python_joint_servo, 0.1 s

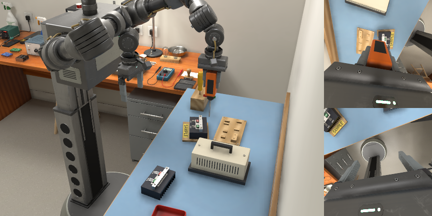R joints 118 29 -86 142 -80 28 -153, 347 -174 308, 0 0 -100, 0 -100 0, 110. L joints 118 -3 -120 70 -71 36 -102, 591 45 290, 0 0 -100, -99 -11 0, 42. Torso joints 806. Base. Camera 974 -1151 941, -39 76 -52, 89 45 -1
right.servo_j([2.052, 0.502, -1.500, 2.485, -1.401, 0.491, -2.671])
right.gripper.move(0.110)
left.servo_j([2.059, -0.045, -2.087, 1.223, -1.231, 0.634, -1.777])
left.gripper.move(0.042)
torso.move(0.806)
base.move(0.000, 0.000, 0.000)

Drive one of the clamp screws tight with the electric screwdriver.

right.servo_j([2.053, 0.506, -1.499, 2.490, -1.400, 0.492, -2.669])
left.servo_j([2.062, -0.047, -2.085, 1.224, -1.233, 0.635, -1.776])
left.gripper.move(0.032)
base.move(0.000, 0.000, -0.013)
